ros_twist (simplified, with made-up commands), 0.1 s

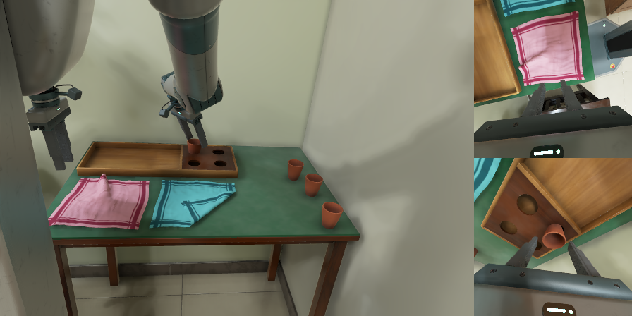R 768 -361 77, 24 -35 -91, 83 55 0, 80. L 501 40 132, -2 -11 -99, -98 18 0, 40. Base. Camera -385 -221 591, 86 -23 -45, -21 -97 9

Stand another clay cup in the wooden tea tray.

right_twist: {linear: {x: -0.099, y: -0.179, z: 0.028}, angular: {x: 0.00, y: 0.00, z: 0.00}}
right_gripper: {position: 0.080}
left_twist: {linear: {x: 0.000, y: 0.000, z: 0.000}, angular: {x: 0.00, y: 0.00, z: 0.00}}
left_gripper: {position: 0.040}
cmd_vel: {linear: {x: 0.000, y: 0.000}, angular: {z: 0.00}}
